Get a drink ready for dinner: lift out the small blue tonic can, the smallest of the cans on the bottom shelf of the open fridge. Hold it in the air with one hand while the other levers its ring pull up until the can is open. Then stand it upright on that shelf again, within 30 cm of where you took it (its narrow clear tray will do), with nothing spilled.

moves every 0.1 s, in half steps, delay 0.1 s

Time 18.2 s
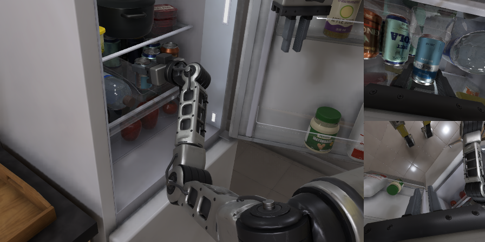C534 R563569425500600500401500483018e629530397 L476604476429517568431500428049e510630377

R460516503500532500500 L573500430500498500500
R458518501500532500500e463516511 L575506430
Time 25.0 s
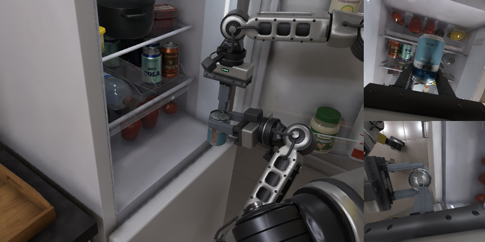C534 R532613431498600495414500550000e601554410 L528617427423518561438501421050e535658355

R484504467
R483502465490498505500
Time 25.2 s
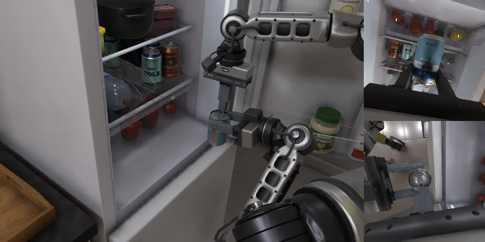C534 R532613431497600495414500550000e601554410 L527617427423518561438501421050e535658355

R481504463
R483502465488496505500
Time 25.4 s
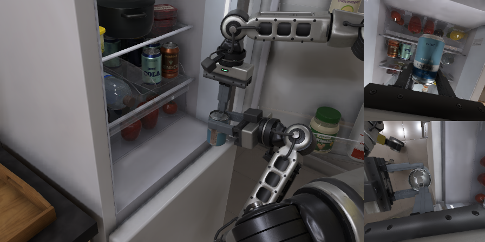C534 R531613431497600495414500551000e601554410 L527617426422518560439501421050e535658355

R483500465
R486498467
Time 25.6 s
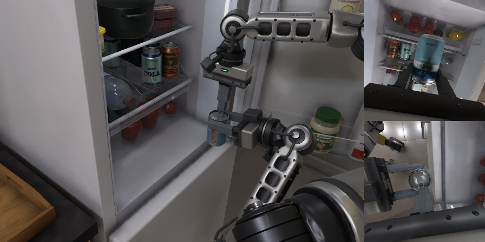C534 R531613430497600495414500551000e601554410 L527617426422518560439502421050e535658355

R484496467
R484496467
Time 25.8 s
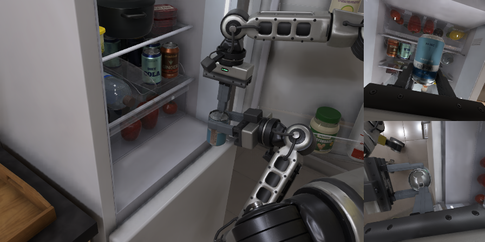C534 R531613430497600495414500550000e601554410 L527617426422517560439502421050e535658355

R484496467
R486494467
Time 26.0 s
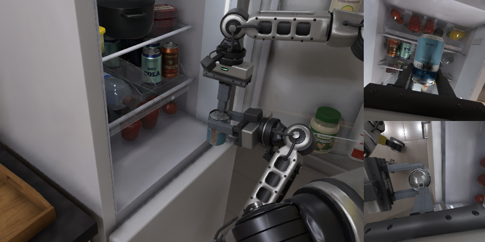C534 R531612430497600495414500550000e601554410 L527616426422517560439502421050e535658355

R486494467
R493498488
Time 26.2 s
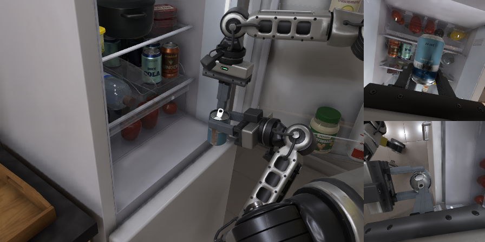C534 R530611428496600493413500549000e601554409 L528617427423518562437501422050e535658355

R495496490
R502490500498500500500
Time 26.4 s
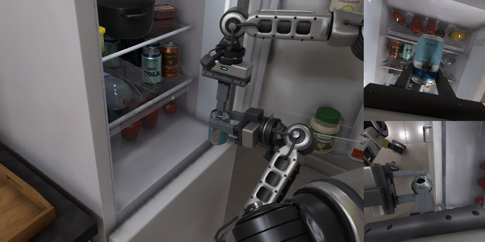C534 R530611428496600493413500550000e601554409 L528617427423517562437501422050e535658355

R507482510502500498518
R502470500506498498500
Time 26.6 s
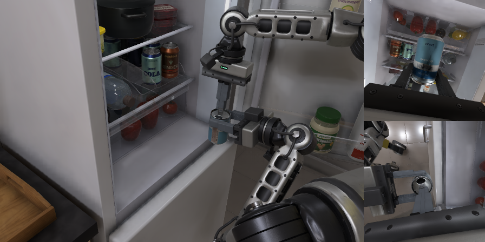C534 R530610428496600492413501550000e601554409 L528616428424517562437501422050e535657355

R495462482508498497500
R490462471508498495500
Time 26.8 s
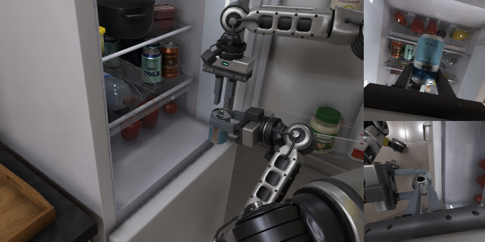C534 R530607429497600495413500549018e600553408 L529617428424518563436500423050e535657355

R490470471506496496500
R495484482504498498500
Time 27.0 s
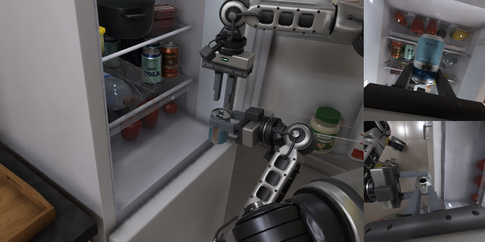C534 R529603425499600498413500548018e599550405 L529617428424517563436500423050e535657355

R498494494
hold
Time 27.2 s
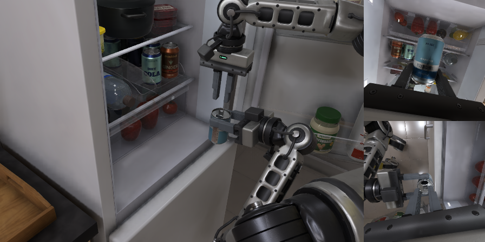C534 R529601423500600499412500548018e598549403 L529617428424517563436500423050e535657355

hold
hold
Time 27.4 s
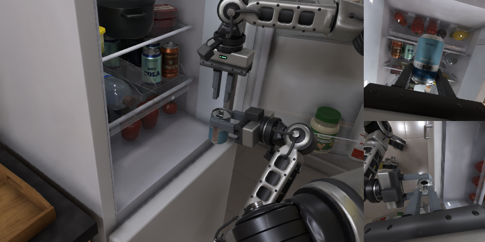C534 R529601423500600500412500548018e598549403 L529617428424517563436500423050e535657355

hold
hold
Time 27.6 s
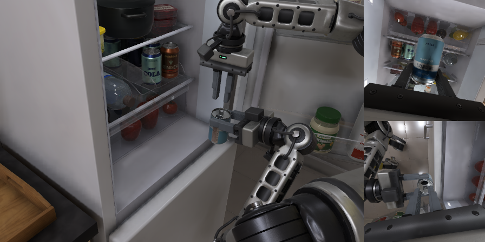C534 R528601423500600500412500548018e598549403 L529617428424517563436500423050e535657355

hold
hold
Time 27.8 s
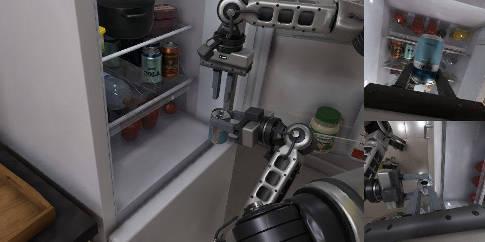C534 R529601423500600499412500548018e598549403 L529617428424517563436500423050e535657355

hold
hold
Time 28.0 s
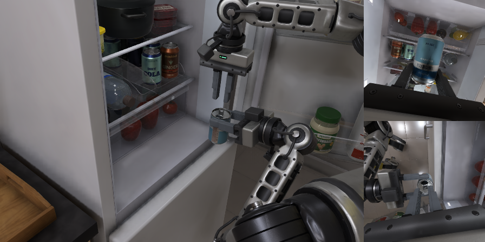C534 R529601423500600499412500548018e598549403 L529617428424517563436500423050e535657355

R519484509 L500500500500500500508
R538466519 L496498502
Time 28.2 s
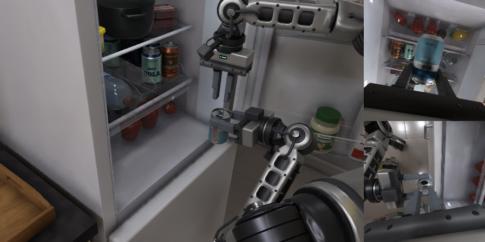C534 R529601423500600499412500548018e598549403 L529617428424517563436500423050e535657355

R554450528e542470505 L479492520
R563444534 L457484539500502500500
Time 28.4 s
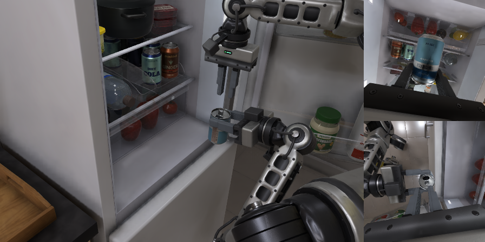C534 R533597425500600499412500548018e601547404 L528617428424518563436500423050e535657355

R567440535 L438480555500504500500
R569440535 L429476565
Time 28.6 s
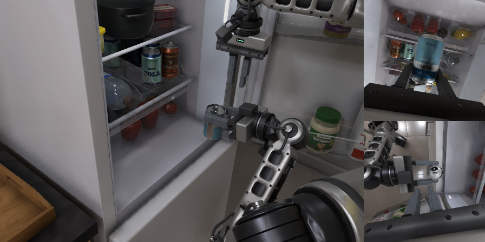C534 R539591429500600500412500548018e607544405 L524615433425518563436500423050e533656357

R569440535 L423474570500504502500
R565442535 L421472570e456468533
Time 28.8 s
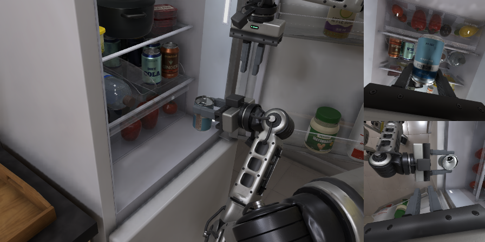C534 R547585433500600499412500548018e613542406 L516613440425518564435500424050e530654360

R554452528 L421472568500504500500e456462535
R540466521 L421472568498506500500
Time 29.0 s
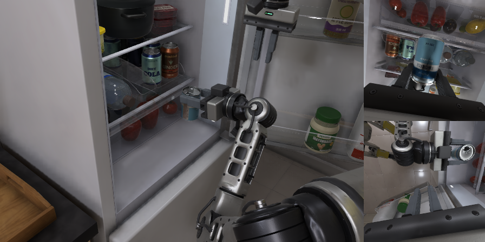C534 R554578436500600499412500548018e617540406 L508610447426517565434500425050e525650364

R521482511 L423476566
R506494504 L423480566498504500500
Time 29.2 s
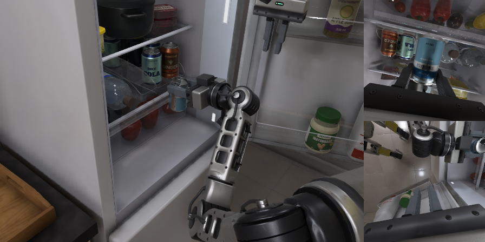C534 R559574439500600499412500548018e620539406 L499607455427518566432499426050e521646368

L428486563
L432492561
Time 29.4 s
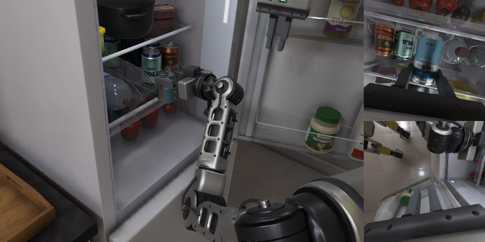C534 R560573439500600499412500548018e620539406 L491605462428518567432499427050e518641371

L434498561
L436500559
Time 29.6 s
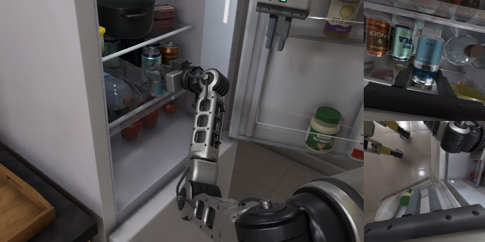C534 R560573439500600499412500548018e620539406 L483604469428518567431499427050e515636374

L446506550
L455512541
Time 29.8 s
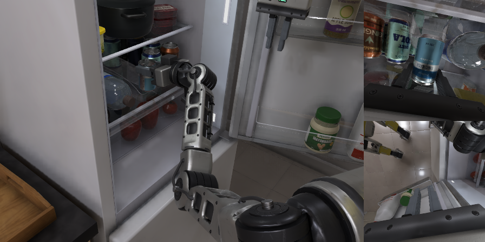C534 R559573439500600499412500548018e620539406 L476604476428518567431499427050e513631377

L464522533
L472528526
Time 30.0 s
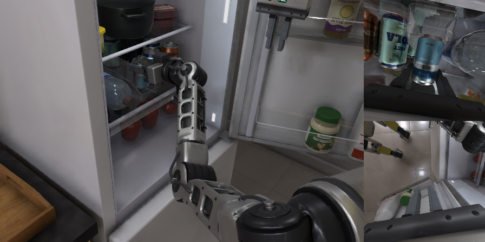C534 R560573439500600499412500548018e620539406 L471605480428518567431499427050e512628379

L479526520
L487520513
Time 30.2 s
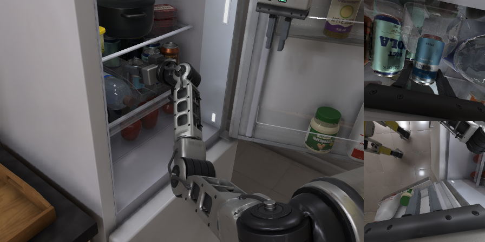C534 R559573439500600499412500548018e620539406 L468609484428518567431499427050e511626380

L494518506
L498516502
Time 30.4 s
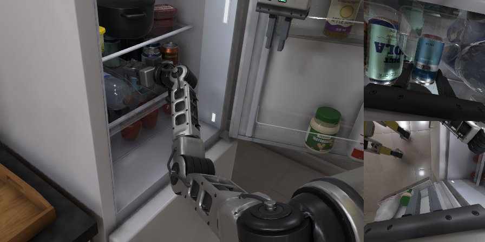C534 R559573439500600499412500548018e620539406 L466611485428518567431499427050e511625380

hold
hold
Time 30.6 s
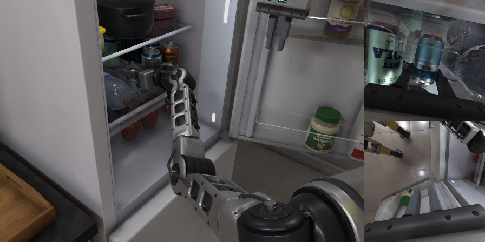C534 R559573439500600499412500548018e620539406 L466613486428518567431499427050e511625380

L500502498500500500511
hold
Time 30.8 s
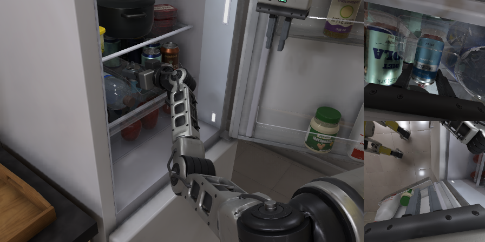C534 R560573439500600499412500548018e620539406 L466613485428518568431499427050e511625380

L500502500
L504498496
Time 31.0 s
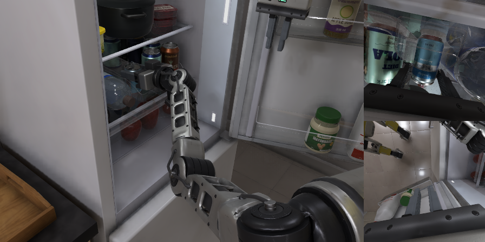C534 R559573439500600499412500548018e620539406 L466613485428518568431499427061e511625380

L513494489
L522492478
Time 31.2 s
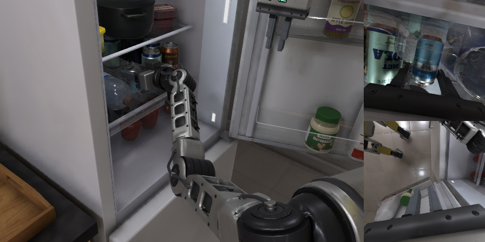C534 R560573439500600499412500548018e620539406 L466613485428518568431499427061e511626379

L534492467e501530484
L547492456e504540478
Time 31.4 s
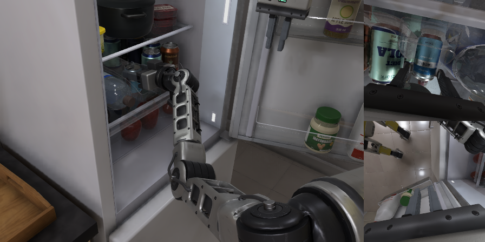C534 R560573439500600499412500548018e620539406 L469612483428518568431499427061e512628378

L560490445e514546475
L560492445e518542477
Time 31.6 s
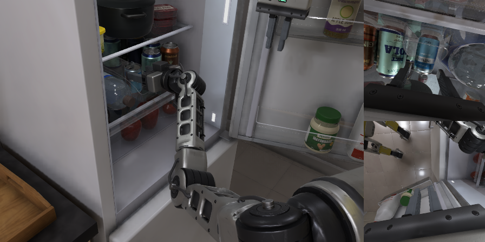C534 R559573439500600499412500548018e620539406 L474611478429518568431499428061e512633376

L549492456e515530483
L530496474
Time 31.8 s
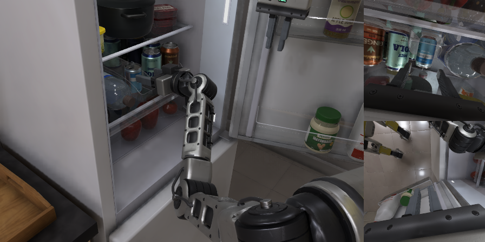C534 R560573439500600499412500548018e620539406 L480610472429518568431499428061e514638373

L511500489
hold
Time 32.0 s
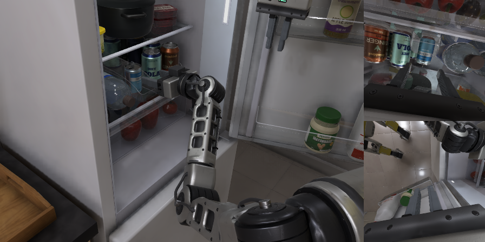C534 R560573439500600499412500548018e620539406 L484610468429518568431499428061e515640372

hold
hold
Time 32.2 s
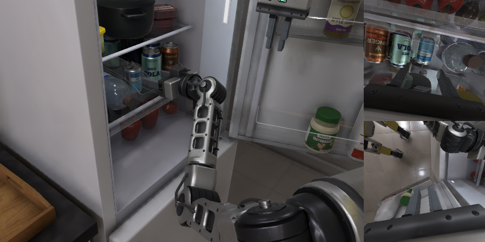C534 R560573439500600499412500548018e620539406 L484610468429518568431499428061e515640371

hold
hold
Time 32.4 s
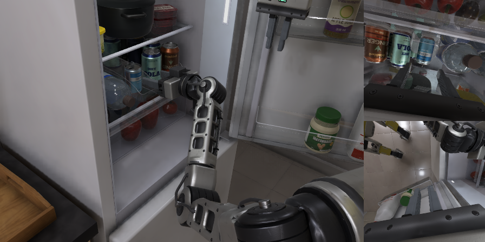C534 R560573439500600499412500548018e620539406 L484610468429518568431499428061e515640371

hold
hold
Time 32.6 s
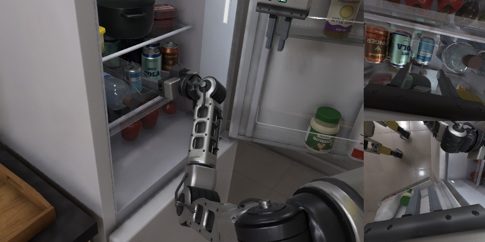C534 R560573439500600499412500548018e620539406 L484610468429518568431499427061e515640371

hold
hold
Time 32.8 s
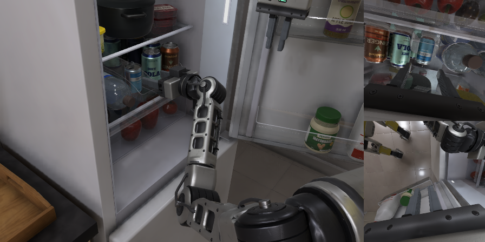C534 R560573439500600499412500548018e620539406 L484610468428518568431499427061e515640371

hold
hold
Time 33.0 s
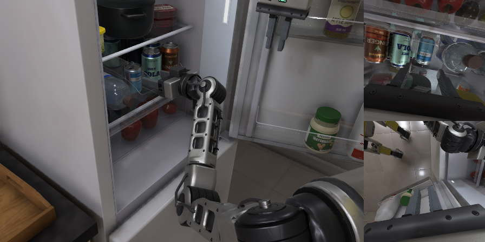C534 R560573439500600499412500548018e620539406 L484610468428518568431499427061e515640371

hold
hold
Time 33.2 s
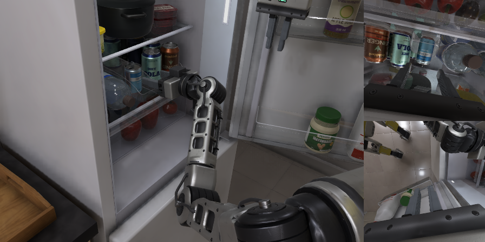C534 R560573439500600499412500548018e620539406 L484610468428518568431499427061e515640371

hold
hold
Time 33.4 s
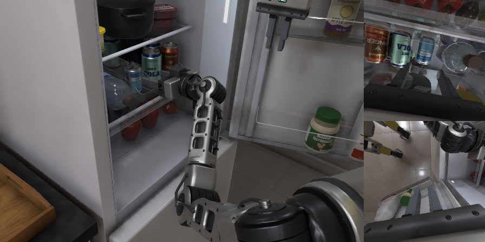C534 R560573439500600499412500548018e620539406 L484610468429518568431499427061e515640371

done
